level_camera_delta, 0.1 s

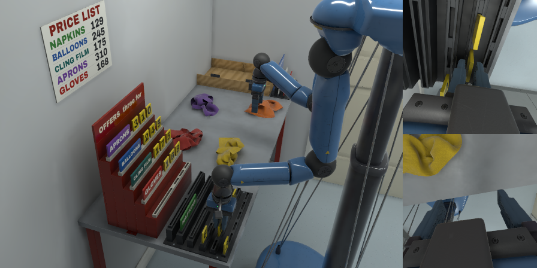R 274 885 1634, 0 100 0, 34 0 94, 94. L 78 1032 1003, 0 100 0, 94 0 -34, 18. Base. Camera 1097, 1 54 84, 100 -1 0

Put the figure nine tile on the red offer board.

R500500500 L500500500500500500482 B500500500
